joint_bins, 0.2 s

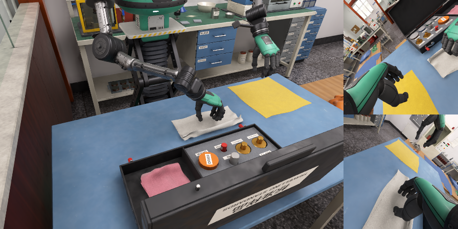R joints 37 10 -43 69 63 -70 -62, 471 30 25, 0 3 -100, 0 100 3, 38, tips 14 21 124, 21 73 125, 4 73 125, -13 74 122, -28 76 109. L joints 13 76 -29 126 39 -56 51, 431 285 145, 2 0 -100, -100 3 -2, 39, tips 14 -20 124, 21 -75 126, 4 -74 125, -12 -74 122, -28 -76 109. Torso joints 341. Base. Camera 1025 -368 546, -72 33 -61, 41 91 1

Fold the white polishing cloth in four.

128 127 128 124 128 130 125 99 128 128 128 128 128 128 128 128 128 128 128 128 128 128 128 128 128 128 128 128 128 128 106 128 128 128 128 128 128 128 128 128 128 128 128 128 128 128 128 128 128 128
